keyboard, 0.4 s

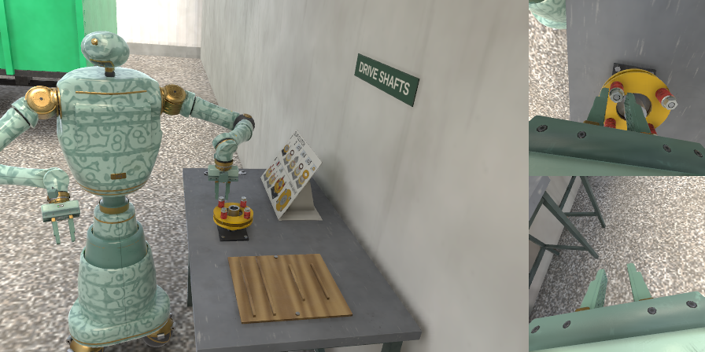R -567 814 1203, 35 70 -62, -87 0 -49, 33. L -91 757 1494, 0 100 0, 99 0 14, 26. Base. Camera 890, 4 40 91, 100 -10 0

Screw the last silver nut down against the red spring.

L> x13
